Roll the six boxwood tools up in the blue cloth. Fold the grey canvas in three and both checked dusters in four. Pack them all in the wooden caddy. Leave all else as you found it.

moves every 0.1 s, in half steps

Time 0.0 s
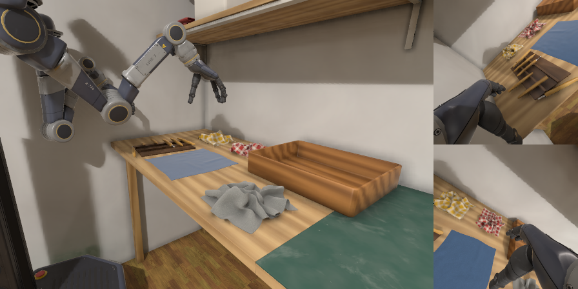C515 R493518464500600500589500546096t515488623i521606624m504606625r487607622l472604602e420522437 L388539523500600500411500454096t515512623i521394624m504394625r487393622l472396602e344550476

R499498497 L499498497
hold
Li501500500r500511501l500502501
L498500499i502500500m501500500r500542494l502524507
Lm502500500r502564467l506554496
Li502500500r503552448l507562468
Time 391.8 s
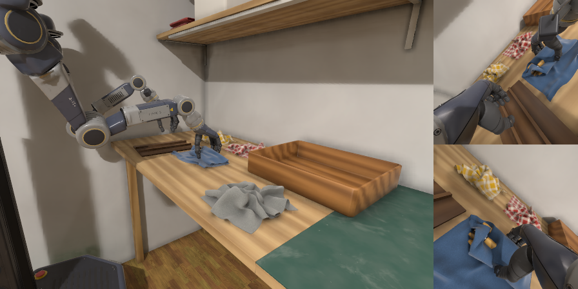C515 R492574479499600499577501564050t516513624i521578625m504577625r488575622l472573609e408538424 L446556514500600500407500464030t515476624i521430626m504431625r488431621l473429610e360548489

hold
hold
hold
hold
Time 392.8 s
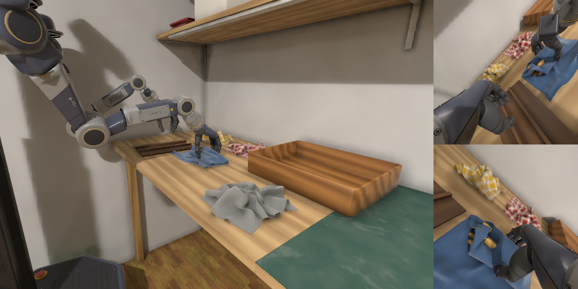C515 R492574479499600499577501564050t516513624i521578625m504577625r488575622l472573609e408538424 L446556514500600500407500464030t515476624i521430626m504431625r488431621l473429610e360548489

hold
hold
Ri500489499
Rt500513499i500494500m500498500r500501500l500504500
Rt499502500i500502500m500504500r500507500l500508501
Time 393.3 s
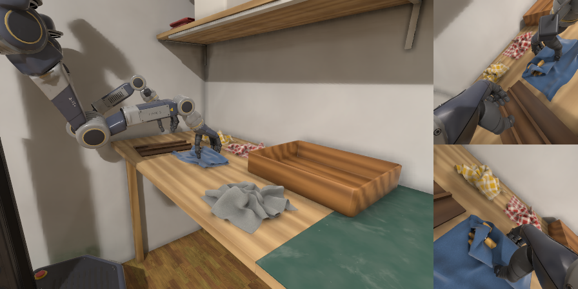C515 R492574479499600499577501564050t516513624i521578626m504578626r488576622l472575609e408538424 L446556514500600500407500464030t515476624i521430626m504431625r488431621l473429610e360548489

R499502497t499496500i500507500m500508500r500507500l500514500
Rt499495500i500507500r500509500
Rt500495500i500506500m500505500
Rt500498500i500502500m500502500
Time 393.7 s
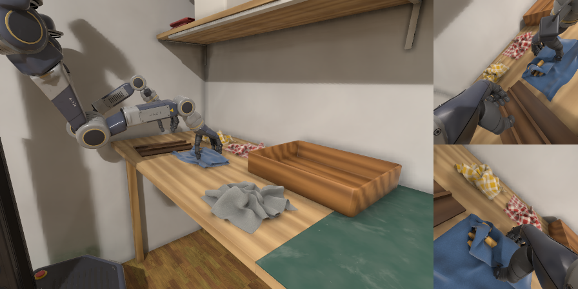C515 R492575479499600499577502564063t515508625i521586626m504586626r488586622l472587609e408538424 L446556514500600500407500464030t515476624i521430626m504431625r488431621l473429610e360548489

hold
Ri500499500
R498498499
Rm500499500
R498496499
hold
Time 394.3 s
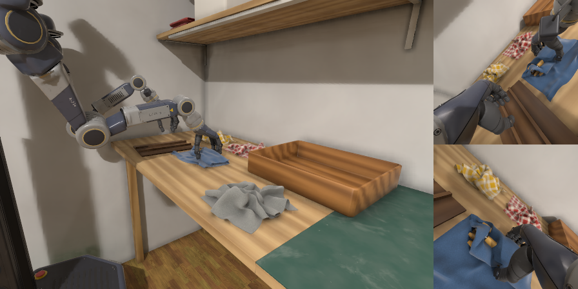C515 R492575479499600499577501564062t515508624i521585626m504586626r488586622l472587609e408538424 L446556514500600500407500464030t515476624i521430626m504431625r488431621l473429610e360548489

R498496499
R498494499t500499500i500501500m500501500r500501500l500501500
R499490497
R499486497e498494508
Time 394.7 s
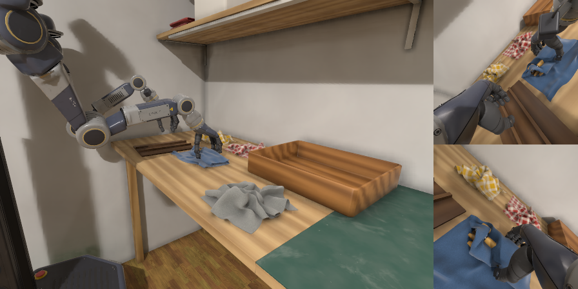C515 R492573479499600499576501564063t515508625i521586626m504586626r488587622l472589609e408538424 L446556514500600500407500464030t515476624i521430626m504431625r488431621l473429610e360548489

R499480497
R496474498
R497472496
R499474497
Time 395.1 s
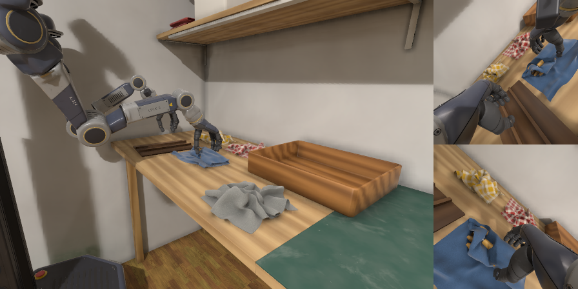C515 R492568478499600499576501564064t515508624i521586626m504586626r488587622l472589609e408537426 L446556514500600500407500464030t515476624i521430626m504431625r488431621l473429610e360548489

R499478497
R498482495t500505500i500496500m500495500r500495500l500497500
R499488488501498498500t500512500i500489500m500488500r500488500l500490500 L501500494501502498500
R501492480501496498500i500488500m500488500r500488500l500490500 L503502490501504498500
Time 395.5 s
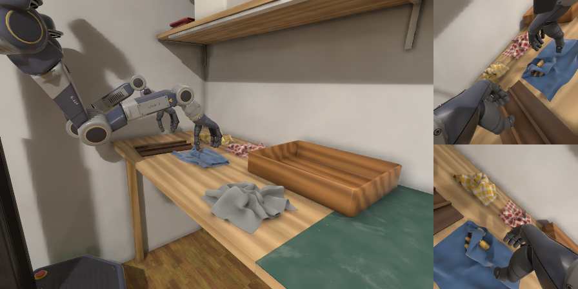C515 R492565477500600499576501565055t515512625i521582626m504581626r488582622l473584610e408537426 L447556513500600500407500464030t515476624i521430626m504431625r488431621l473429610e360548489

R502494468500492500500t500511500i500488500m500487500r500488500l500491499 L505504485500506500500
R505494458502490501500t500510500i500494500m500494500r500494500l500490499 L509506482500508500500
R506496452502488501500t500503500i500494500m500494500r500494500l500497500 L512508479500510500500
R505496449500488500500t500503500i500496500l500496500 L512510475500510500500
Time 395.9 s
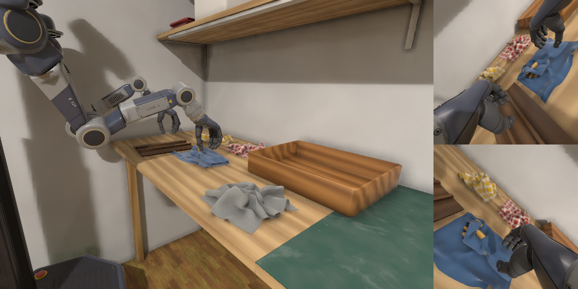C515 R493564469500600500571500570031t515524625i521571626m504570626r488571622l473572609e409538423 L449557510500600500405500470030t515476624i521430626m504431625r488431621l473429610e360548489

R503498453501490498500t500502499m500498499l500498500 L510510474500510500500
R503498457501492498500t501509498i500495499m500497499 L511510472500510500500
R500500460500492500500t500502500i500499500m501500500 L512512470500510500500
R497502465500492500500 L515514469501510498500
